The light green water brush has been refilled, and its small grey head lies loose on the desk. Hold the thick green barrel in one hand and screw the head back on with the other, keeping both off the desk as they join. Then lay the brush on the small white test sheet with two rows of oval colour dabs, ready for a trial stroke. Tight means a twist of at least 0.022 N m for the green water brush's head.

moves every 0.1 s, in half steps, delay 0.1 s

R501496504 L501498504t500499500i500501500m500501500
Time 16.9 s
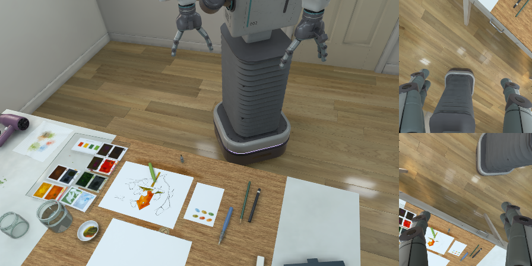C547 R483641491500600500597500523126t500425646i512574647m488574647e441569575 L580639455500600500403500477126t500575645i512426647m488426647e637562531

Rt500506500i500494500m500494500 Lt500494500i500506500m500506500
Rt500512500i500489500m500489500 Lt500488500i500512500m500512500
Rt500511500i500489500m500489500 Lt500488500i500511500m500511500
Rt500509499i500490499m500490499 Lt500490500i500511500m500511500
Rt500507500i500489500m500489500 Lt500493500i500511500m500511500
Rt500506500i500489500m500489500 Lt500495500i500511500m500511500
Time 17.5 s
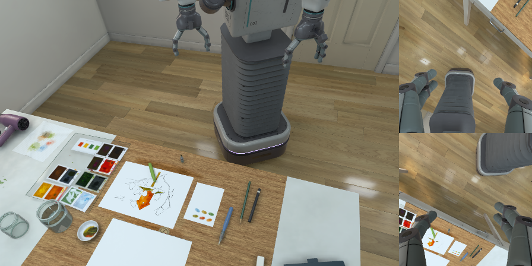C547 R483641491500600500597500523103t500439646i512559647m488559647e441569575 L580639455500600500403500477103t500560646i512441647m488441647e637562531

Rt500506500i500488500m500488500 Lt500495500i500511500m500511500
Rt500506500i500489500m500489500 Lt500494500i500511500m500511500
Rt500507500i500489500m500489500 Lt500493500i500511500m500511500
Rt500508500i500488500m500488500 Lt500492500i500511500m500511500
Rt500509500i500488500m500488500 Lt500491500i500512500m500512500
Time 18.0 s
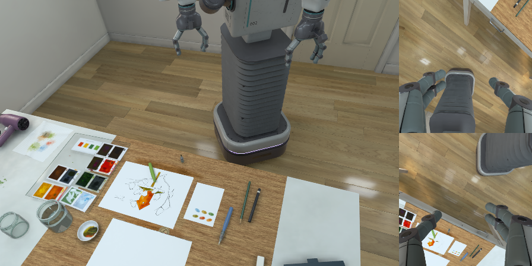C547 R483641491500600500597500523077t500448646i512543647m488543647e441569575 L580639455500600500403500477077t500552646i512458647m488458647e637562531

Rt500509500i500488500m500488500 Lt500491500i500512500m500512500
Rt500509500i500488500m500488500 Lt500491500i500512500m500512500
Rt500509500i500488500m500488500 Lt500491500i500513500m500513500
Rt500511500i500494500m500494500 Lt500489500i500506500m500506500
Rt500512500i500495500m500495500 Lt500488500i500506500m500506500
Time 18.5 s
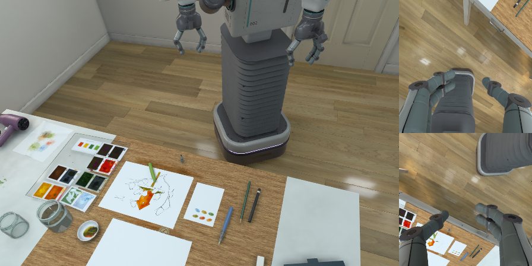C547 R483641491500600500597500523046t500462646i512525647m488525647e441569575 L580639455500600500403500477046t500538646i512475647m488475647e637562531

Rt500512500 Lt500487500
Rt500504499i500496499m500496499 Lt500498499i500503499m500503499
Rt500514495i500488496m500488496 Lt500490496i500509497m500509497
Rt500504500i500499500m500499500 Lt500496500i500501500m500501500
Rt500510498i500495499m500495499 Lt500492498i500504499m500504499
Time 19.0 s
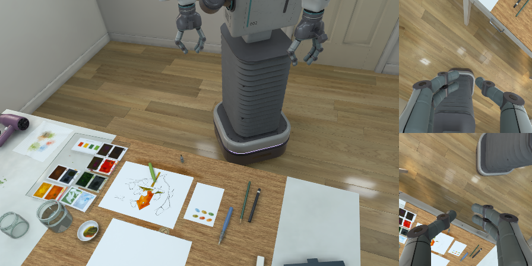C547 R483641491500600500597500523021t500478644i512517645m488517645e441569575 L580639455500600500403500477025t500524644i512482645m488482645e637562531

Rt500498502i500506502m500506502 Lt500485495i500511496m500511496
Ri500504501m500504501 Lt500500501i500498501m500498501
Li500495502m500495502
hold
Lt500503501
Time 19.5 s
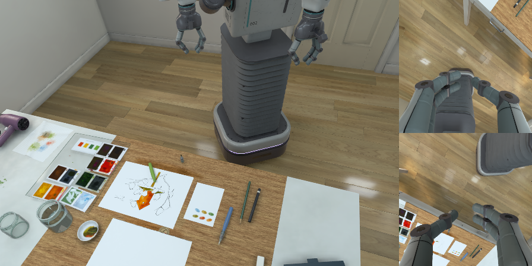C547 R483641491500600500597500523025t500478645i512521646m488521646e441569575 L580639455500600500403500477021t500520645i512482646m488482646e637562531

hold
hold
L503496503
R503494503 L504494505
R504494505
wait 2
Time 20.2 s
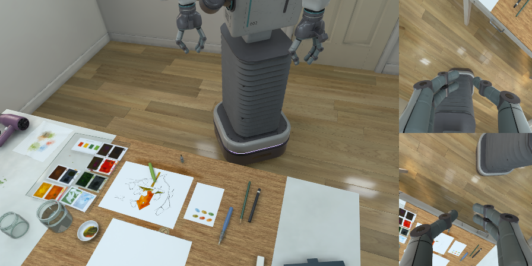C547 R483641491500600500597500523026t500478645i512521646m488521646e441569575 L580638456500600500403500477024t500521645i512480647m488480647e638562531

hold
R501500502 L501500502e505512491
R501510502e503508492 L503512501e525534477
R502524499e508520493 L503528501e541560462
R504536499e512534493 L504540499503500501500e545578456
R504548499503500501500e512544493 L504550499e545590455
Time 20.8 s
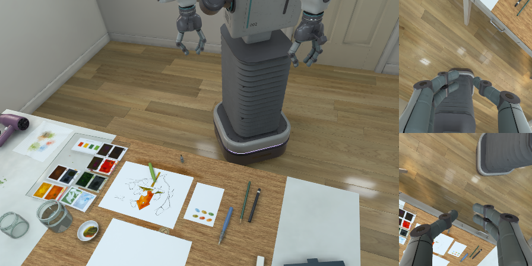C547 R483643491500600500597500523026t500478645i512521646m488521646e442571575 L580641456500600500403500477024t500521645i512480647m488480647e643568528

R503552501e513550495 L503554501e543592455
R501546502e514550499 L501548504e535584463
R500538504e514550503 L501538504e526576468
R500538504e515550501 L500536504e522574468
R501540504e515552499 L500542504e521578466
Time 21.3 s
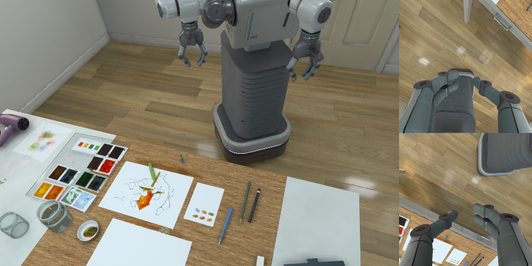C547 R483657490500600501597500523026t500478645i512521646m488521646e445583576 L581655455500600501403500477024t500521645i512480647m488480647e653589518

R503540501e515552499 L503542501e521578466
R503536501e515554499 L503538501e518574468
R501536504e513558500 L503536501e514566474
R500536504e508564497 L501536504e509554479
R499538504e500572494 L499538504e503540486
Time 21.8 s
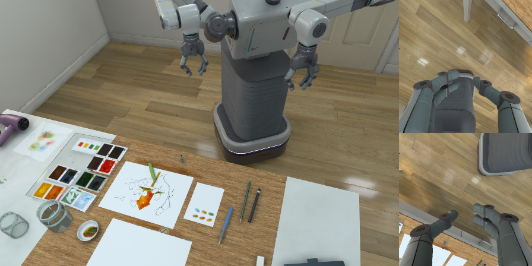C547 R484668490500600501597500523026t500478645i512521646m488521646e449598578 L581667454500600501403500477024t500521645i512480647m488480647e659608511

R501536502e498576494 L499534504e499530492
R501538504e497582492 L499536504e498526494
R502534506e498582494 L501532504e497526497
R500530506e499586496 L502528506e497526499
R500520506498500501500e504578499 L501516508498500501500e497526499
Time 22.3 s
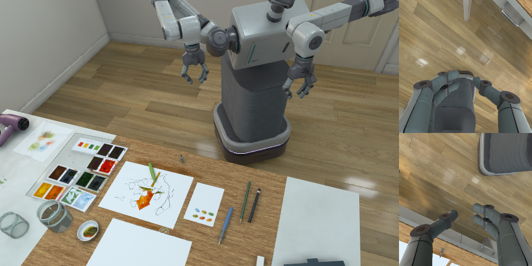C547 R483678491500600501597500523026t500478645i512521646m488521646e450619579 L580677455500600501403500477024t500521645i512480647m488480647e660615509

R500506506e502550499 L501502508497500499500e498514501
R500496506 L500492506e496502501
R500494506499500498500
L501500504
R502502499
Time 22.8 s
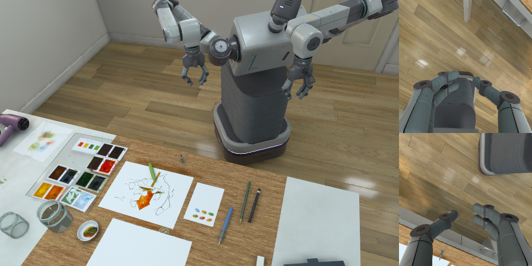C547 R483680492500600500597500523026t500478645i512521646m488521646e450631581 L580678456500600500403500477024t500521645i512480647m488480647e660617511

hold
R500500494e491498480 L502500499
R497500486e481500468
R494502470e462508443
R492504452501498502500e444520420
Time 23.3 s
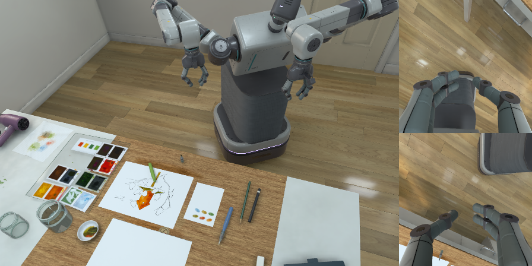C547 R483681490501600500597499523026t500478645i512521646m488521646e449631578 L580679456500600500403500477024t500521645i512480647m488480647e660618510

R489508434e446518402
R485512418500496500500e462504399
R484512406e474492397
R484512400498498501500e481494392
R481514392498498501500
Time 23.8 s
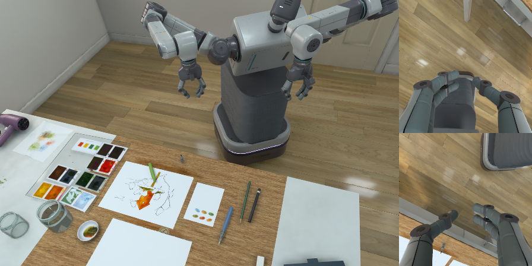C547 R479684469500600501597499525026t500478645i512521646m488521646e437633551 L580679456500600500403500477024t500521645i512480647m488480647e660618510

R480518389498496501500
R481518391
R482518394498496501500
R481518397
R483520404
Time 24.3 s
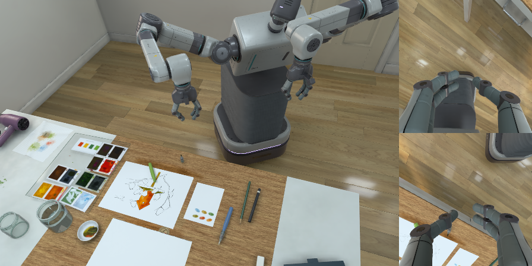C547 R474689440501600501596499528026t500478645i512521647m488521647e437635525 L580679456500600500403500477024t500521645i512480647m488480647e660618510

R484520413496498501500
R486518420498496501500
R491516434498496501500
R492518444498496501500
R493518454
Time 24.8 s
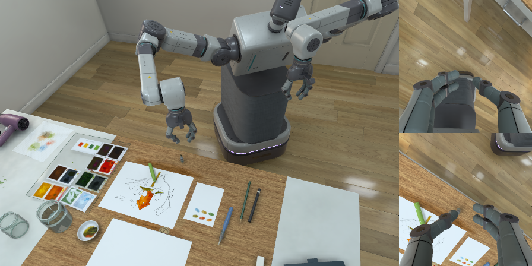C547 R470695420500600501595499530026t500478645i512521646m488521646e442633511 L580679456500600500403500477024t500521645i512480647m488480647e660618511

R494518464498498501500
R497516478
R499512490498498501500
R499508498
hold
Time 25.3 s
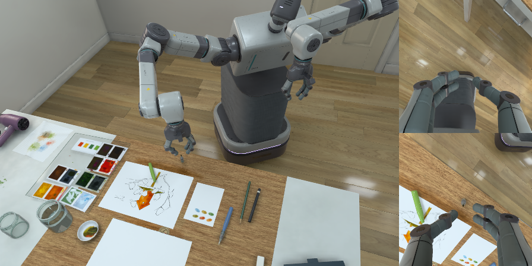C547 R468700412500600501595500532026t500478645i512521646m488521646e446633504 L580679456500600500403500477024t500521645i512480647m488480647e660618510

hold
hold
R499506504t500503500i500497500m500497500
R497518503t500502500i500499500m500499500
R497528503t500504499i500497499m500497499
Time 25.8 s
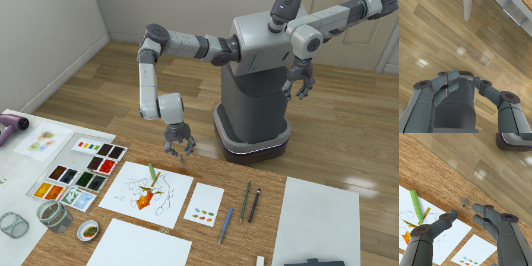C547 R468702411500600500595500532024t500479645i512520647m488520647e446634504 L580679456500600500403500477024t500521645i512480647m488480647e660618510

R497532503t500503500i500497500m500497500
R499530503t500503499
R499526503t500501501i500499501m500499501
R501518502t500501500i500499500m500499500
R501512504t500504499i500497499m500497499
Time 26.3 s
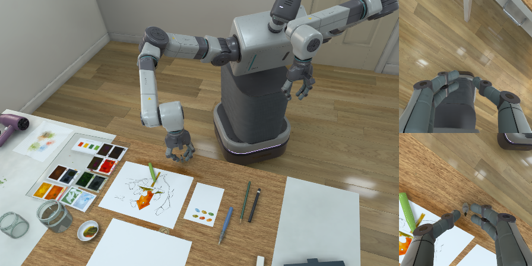C547 R467711411500600500595500532018t500482645i512517647m488517647e445636503 L580679456500600500403500477024t500521645i512480647m488480647e660618510

R501504504t500500501i500499500m500499500
Rt500499500
Rt500498501
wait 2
Rt500505500i500495500m500495500
hold
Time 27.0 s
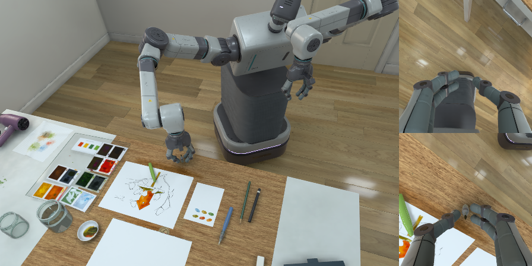C547 R467712411500600500595500532017t500482646i512516647m488516647e444637502 L580679456500600500403500477024t500521645i512480647m488480647e660618510

Rt500506500i500495500m500495500
Rt500505500i500495500m500495500
Rt500503500i500497500m500495500
Rt500500499i500499500m500494500
Rt500502499i500497499m500497500
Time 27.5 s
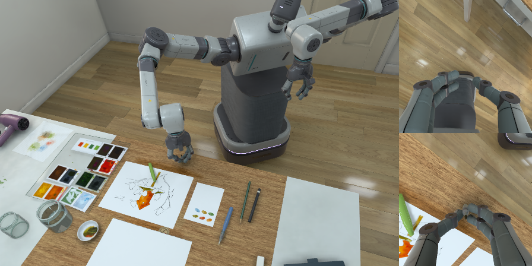C547 R467712411500600500595500532005t500488646i512512648m488508647e444637502 L580679456500600500403500477024t500521645i512480647m488480647e660618510

Rt500506498i500495498m500498499
Ri500494498m500499498
Rt500506498
hold
hold
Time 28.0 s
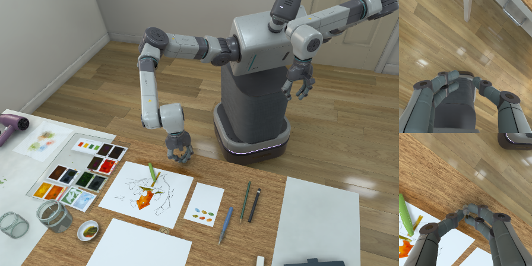C547 R467712411500600500595500532002t500490646i512512648m488505645e444637502 L580679456500600500403500477024t500521645i512480647m488480647e660618510

R501472508
R503450516
R504436526
R505440534
R505450534
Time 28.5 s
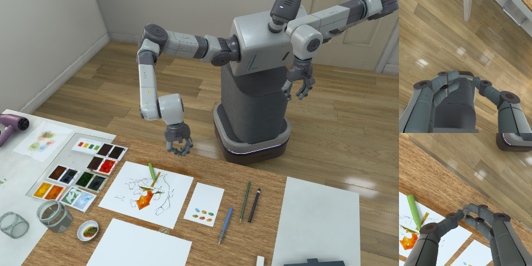C547 R468703415500600500595500532002t500490646i512512648m488506645e444635506 L580679456500600500403500477024t500521645i512480647m488480647e660618510

R506462532
R504478520
hold
hold
hold
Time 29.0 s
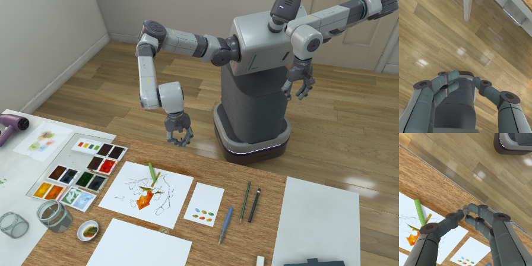C547 R468697419500600500595500532002t500490646i512512648m488506645e442634511 L580679456500600500403500477024t500521645i512480647m488480647e660618510

R499496504
R497494505
R492494509500502500500
R487494511500504500500
R482496515500506500500
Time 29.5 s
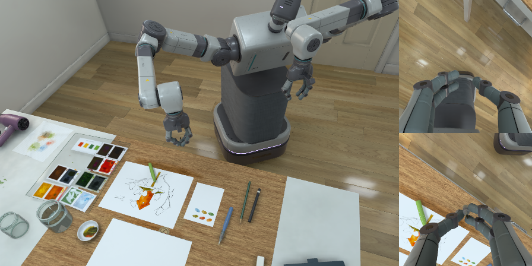C547 R467697420500600500595500531002t500490646i512512648m488506645e442634511 L580679456500600500403500477024t500521645i512480647m488480647e660618510

R477494518500508500500e488516508
R473496521500508500500
R470498523500508500500
R469500527500508500500
R471502528501510502500t500504499i500493497e482524516
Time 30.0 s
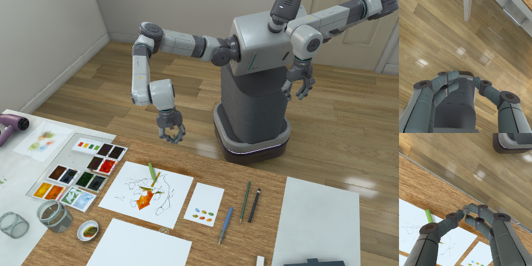C547 R460697424501600500597499525002t500490646i512512648m488506645e438638516 L580679456500600500403500477024t500521645i512480647m488480647e660618510

R473506528501510502500e482532515
R477510527500508500500e480538515
R482514527500508500500e481542513
R489514525e482548508
R497516522501504502500e483554499
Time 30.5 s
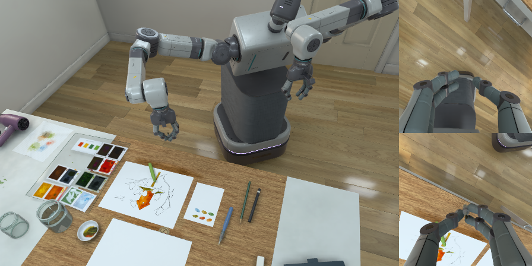C547 R454700431500600500599500517002t500489646i512512647m488506645e433646523 L580679456500600500403500477024t500521645i512480647m488480647e660618510

R503516516e485558492
R508514512500502500500e487560487
R516514510e491562480
R521512506e494560477
R526508502501496502500e496556476
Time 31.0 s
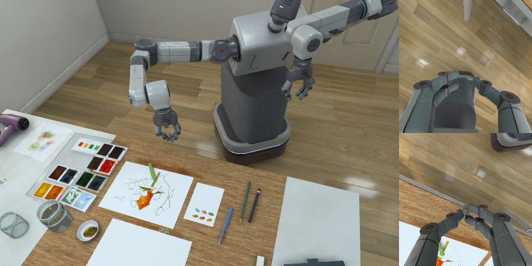C547 R456705433500600500599500515002t500489646i512512647m488506645e429658523 L580679456500600500403500477024t500521645i512480647m488480647e660618510

R529506499e500552468
R532502496500494500500e503544465
R536500494500494500500e505540465
R540496493500492500500
R541492491500492500500
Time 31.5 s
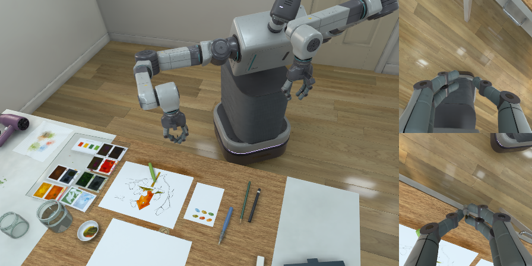C547 R464707432500600500598500520002t500489646i512512647m488506645e429668518 L580679456500600500403500477024t500521645i512480647m488480647e660618510

R539486489500492500500e511526456
R537484490500492500500e513520458
R537480490500494500500e514514460
R535482491500494500500e512508460
R535480490500494500500e513502464
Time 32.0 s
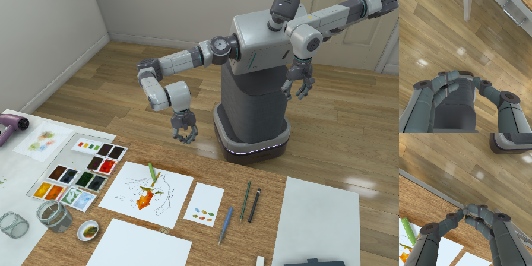C547 R473704429500600501597500526002t500489646i512512647m488506645e432673509 L580679456500600500403500477024t500521645i512480647m488480647e660617511

R531476492498494501500
R525472494498494501500
R520478498
R516482499499496498500
R514486497e509494482
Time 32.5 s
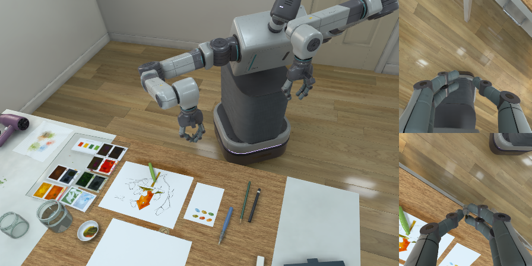C547 R480699426500600500595500531002t500489646i512512647m488506645e435674502 L580679456500600500403500477024t500521645i512480647m488480647e660618511

R510488499500498500500
hold
hold
hold
hold
R509496495
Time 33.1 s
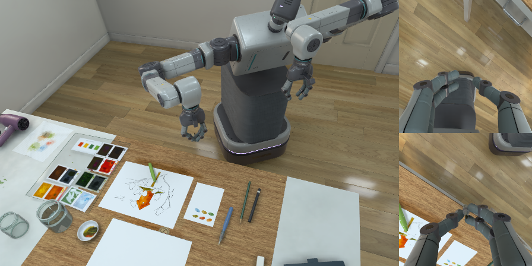C547 R481698426500600500595500532002t500489646i512512647m488506645e435673501 L580679456500600500403500477024t500521645i512480647m488480647e660618510

R516496486
R530496475
R541498470
R557498462
R568500458
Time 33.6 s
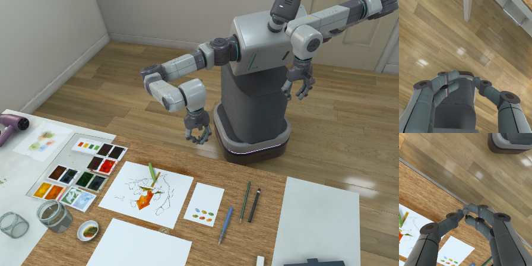C547 R487698421500600500595500532002t500489646i512512647m488506645e439673495 L580679456500600500403500477024t500521645i512480647m488480647e660618511

R584502453e558498426
R593504450e564496426
R597502449
R601504448e578492430
R599506450e579484438
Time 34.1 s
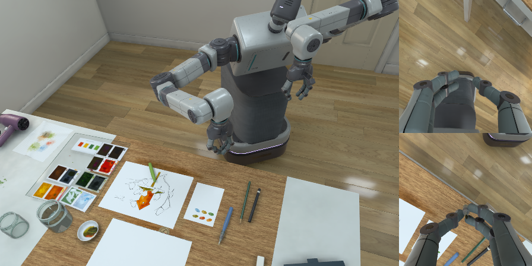C547 R508699408500600501595500532002t500489646i512512647m488506645e453673477 L580679456500600500403500477024t500521645i512480647m488480647e660618510

R600506452e582484443
R597508455
R595510456
R589510458
R580510463
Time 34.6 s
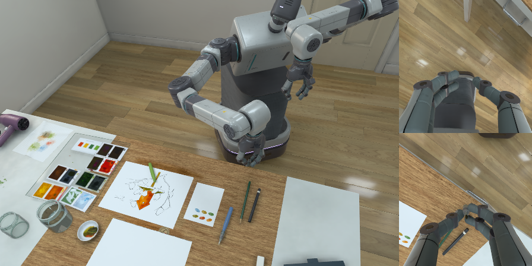C547 R533702395500600501595500532002t500489646i512512647m488506645e474670463 L580679456500600500403500477024t500521645i512480647m488480647e660618511

R573510467
R566510472
R556510477
R547512482
R535514486
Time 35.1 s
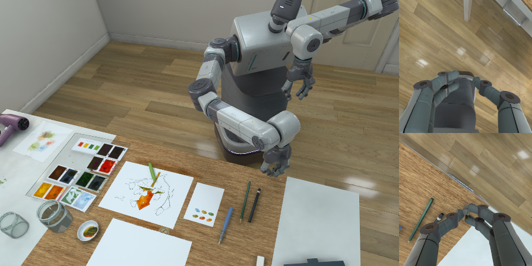C547 R552706386500600501595500532002t500489646i512512647m488506645e493669457 L580679456500600500403500477024t500521645i512480647m488480647e660618511

R530514490
R519512494
R512508498
R503504501
hold
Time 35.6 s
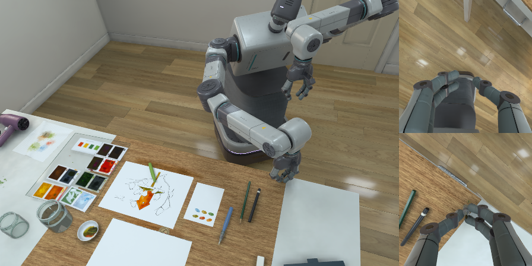C547 R558710383500600500595500532002t500489646i512512647m488506645e500669455 L580679456500600500403500477024t500521645i512480647m488480647e660618510

hold
hold
R501500502
R498506501
R499506503
R499504503
